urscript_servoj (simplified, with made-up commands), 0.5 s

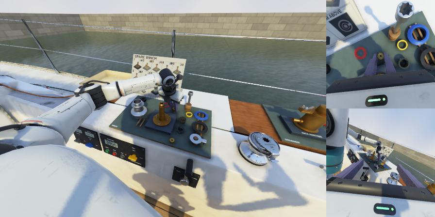R joints -33 30 69 129 -40 88 -64, 258 -301 275, 49 87 -7, 86 -46 21, 128. L joints 71 44 -70 83 -116 77 34, 621 274 47, 35 -2 -93, -6 -100 0, 25. Torso joints 306. Base. Head 33 40. Camera 141 46 495, 64 41 -65, 54 -84 0
right: servoj([-0.5807, 0.5259, 1.2060, 2.2470, -0.7037, 1.5331, -1.1231])
right: rq_move(0)
left: servoj([1.2416, 0.7603, -1.2282, 1.4475, -2.0226, 1.3470, 0.5935])
left: rq_move(205)
set_torso([0.306])
set_base([0.000, 0.000, 0.0000])
set_head([0.5745, 0.7052])

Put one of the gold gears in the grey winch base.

left: servoj([1.2508, 0.9196, -1.1704, 1.4794, -1.8239, 1.3383, 0.1406])
left: rq_move(214)
set_head([0.5722, 0.7055])
